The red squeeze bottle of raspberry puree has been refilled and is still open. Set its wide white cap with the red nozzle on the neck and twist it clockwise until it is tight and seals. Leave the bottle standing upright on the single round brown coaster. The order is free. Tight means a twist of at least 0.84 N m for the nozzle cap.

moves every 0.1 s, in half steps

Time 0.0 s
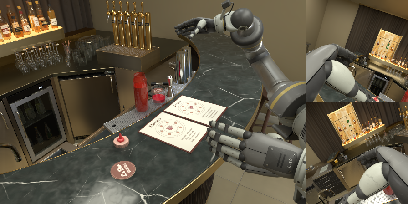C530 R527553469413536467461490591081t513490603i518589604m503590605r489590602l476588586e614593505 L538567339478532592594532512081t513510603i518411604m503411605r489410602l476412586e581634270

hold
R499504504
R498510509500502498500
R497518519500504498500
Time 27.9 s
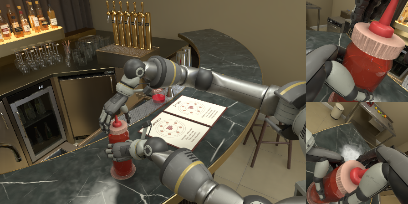C530 R466618418500600500428500431076t513495604i518583605m504584605r490584602l477583588e546601469 L466639418480554582597500524065t513498604i517421605m503421605r489422602l477426591e554623333

R500500500498452500500
R500502500500484500500
hold
hold
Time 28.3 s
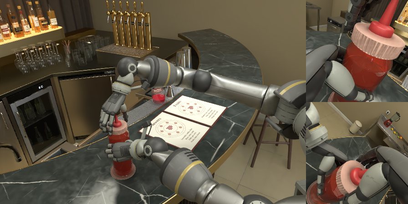C530 R466618418500600500445500417076t513495604i518583605m504584605r490584602l477583588e545601466 L466639418480554582597500524065t513498604i517421605m503421605r489422602l477426591e554623333

Rt500503500i500498500m500498500r500497500l500499500
Rt500506500i500495500m500495500r500495500l500497501
Rt500506500r500495500l500499501
Rt500506500i500496500m500495500r500495500l500499501
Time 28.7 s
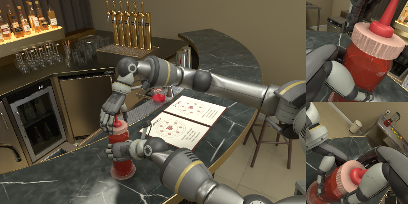C530 R466618418500600500445500417066t513500604i517579605m504580605r490580602l477581589e545601466 L466639418480554582597500524065t513498604i517421605m503421605r489422602l477426591e554623333

Rt500506500i500496500m500495500r500495500l500496502
Rt500501500i500501500m500495500r500495500l500498501
Rt500512500i500495500m500497500l500496501
Rt501529497i500486500m500493499l500496501
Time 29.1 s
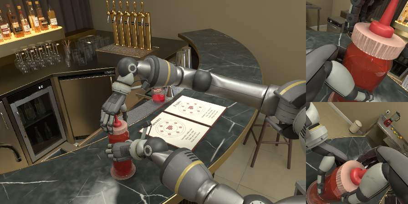C530 R466618418500600500444500417063t513502604i518578605m504578605r490575602l477579590e545601466 L466639418480554582597500524065t513498604i517421605m503421605r489422602l477426591e554623333

Rt503544490i500477499m500489499
Rt504544489i499476499m500487499
R500500498500512500500t504544487i499474497m500485498r500497500l500498501
R500500498500548500500m500484498r500493500
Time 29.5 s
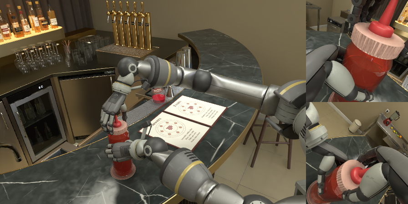C530 R466618418500600500442500419059t512506605i518578605m503578605r490574602l477575591e545601467 L466639418480554582597500524065t513498604i517421605m503421605r489422602l477426591e554623333

R500500498500582500500l500498500
R500500498500596500500e518480521 Lt502455490r501508501
R498500498500598500500
R498500498500598500500
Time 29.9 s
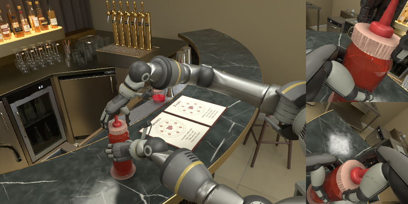C530 R466618418500600501404501472059t513506605i518577605m503577605r490572602l477573592e548598471 L466639418480554582597500524065t513498604i517421605m503421605r489422602l477426591e554623333

R496500501498596500500 Lr501507500
R498500500498596500500
R498500500500598500500
R496500501502598500500e469480431
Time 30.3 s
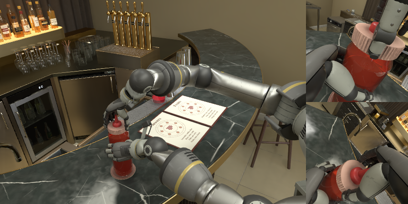C530 R466618418500600500406500535059t513506605i518577605m503577605r490572602l477573591e543594462 L466639419480554582597500524065t513498604i518421605m503421605r489422602l477426591e554623333

R498500500502598500500
R498500502500598500500e472484416
R500500502500586500500e479478420
R500500502502548502500
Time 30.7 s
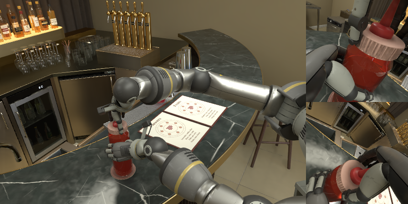C530 R466618418500600500459500591059t513505605i518577605m503577605r490572602l477573591e537590444 L466639419480554582597500524065t513498604i518421605m503421605r490422602l477426591e554623333

hold
R501500504500502500500
R500500502
hold
